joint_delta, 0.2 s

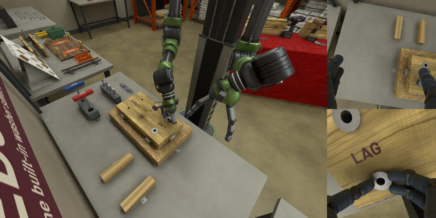R joints -36 9 78 26 -55 137, 460 105 914, 0 0 -100, -34 -94 0, 20, tips 0 -19 129, 12 18 131, -12 19 131. L joints 28 1 121 50 -107 79, 509 328 1132, 47 4 -88, 9 -100 0, 126, tips 0 75 145, 12 -73 147, -12 -74 147. Torso joints 812. Base. Camera 834 429 1525, -49 -47 -73, -71 71 2

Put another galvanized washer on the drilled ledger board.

R500500501500499500497t500501499i500498500m500499500 Lt500500500i500500499m500500500 B500500500
